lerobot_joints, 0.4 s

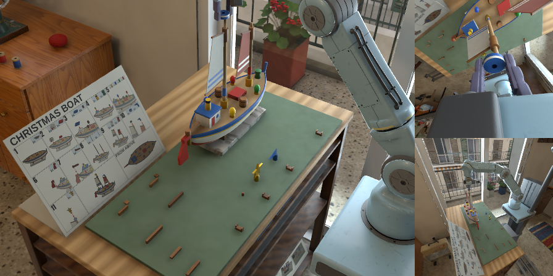R joints 3 36 -10 50 -33 111 -31, 653 -88 440, 3 -6 -100, -27 -96 5, 31. Torso joints 575. Base. Camera -31 942 1054, 44 -62 -65, -82 -57 0
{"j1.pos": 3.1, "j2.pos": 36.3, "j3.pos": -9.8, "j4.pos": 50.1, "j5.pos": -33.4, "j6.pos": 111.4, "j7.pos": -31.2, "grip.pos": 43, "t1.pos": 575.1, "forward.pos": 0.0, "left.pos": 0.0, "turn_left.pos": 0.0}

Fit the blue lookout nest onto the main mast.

{"j1.pos": 3.1, "j2.pos": 36.1, "j3.pos": -9.6, "j4.pos": 51.5, "j5.pos": -32.7, "j6.pos": 109.8, "j7.pos": -30.4, "grip.pos": 28, "t1.pos": 575.1, "forward.pos": 0.0, "left.pos": 0.0, "turn_left.pos": 0.0}
